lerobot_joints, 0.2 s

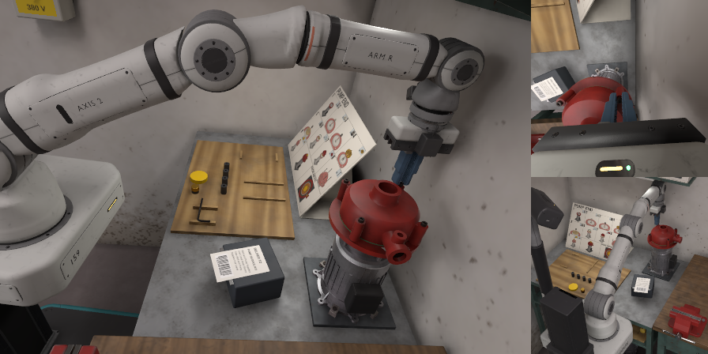R joints -9 58 36 0 86 -87, 781 113 292, 0 0 -100, 99 11 0, 8. Torso joints 476. Base. Camera 507 -429 637, 1 82 -58, 99 7 11
{"j1.pos": -8.9, "j2.pos": 58.1, "j3.pos": 36.2, "j4.pos": 0.0, "j5.pos": 85.9, "j6.pos": -87.5, "grip.pos": 8, "t1.pos": 475.7, "forward.pos": 0.0, "left.pos": 0.0, "turn_left.pos": 0.0}

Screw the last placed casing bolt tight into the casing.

{"j1.pos": -8.9, "j2.pos": 59.1, "j3.pos": 34.1, "j4.pos": 0.1, "j5.pos": 86.9, "j6.pos": -65.6, "grip.pos": 0, "t1.pos": 475.7, "forward.pos": 0.1, "left.pos": 0.0, "turn_left.pos": 0.0}
